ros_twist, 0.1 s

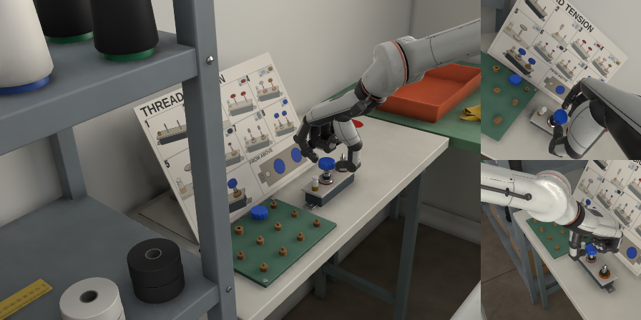R 539 -18 72, 0 -1 -100, 100 4 0, 27, tips 23 33 154, 23 100 156, 9 62 105, -14 57 94, -30 55 85. Base. Camera -41 831 656, 62 -62 -48, -72 -69 -5

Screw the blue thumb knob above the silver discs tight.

twist: {linear: {x: -0.087, y: 0.080, z: -0.002}, angular: {x: 0.00, y: 0.00, z: 0.00}}
gripper: {position: 0.027}
thumb: {thumb_x: 0.000, thumb_y: 0.000, thumb_z: 0.000}
index: {index_x: 0.000, index_y: 0.000, index_z: 0.000}
middle: {middle_x: 0.000, middle_y: 0.000, middle_z: 0.000}
ring: {ring_x: 0.000, ring_y: 0.000, ring_z: 0.000}
little: {little_x: 0.000, little_y: 0.000, little_z: 0.000}
cmd_vel: {linear: {x: 0.000, y: 0.000}, angular: {z: 0.00}}
